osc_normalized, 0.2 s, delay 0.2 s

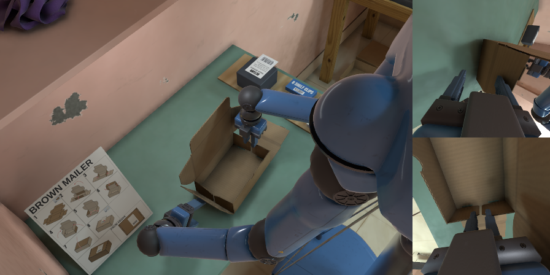R 455 -87 74, 1 0 -100, 100 3 1, 21. L 444 231 82, 2 -77 -64, 1 -64 77, 68. Base. Camera 23 555 1195, 41 -41 -81, -80 -60 -10

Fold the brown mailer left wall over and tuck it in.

[0.000, 0.000, 0.000, 0.000, 0.000, 0.000, 0.51, 0.002, -0.107, -0.020, 0.042, 0.002, 0.000, -0.31, 0.000, 0.000, 0.000]
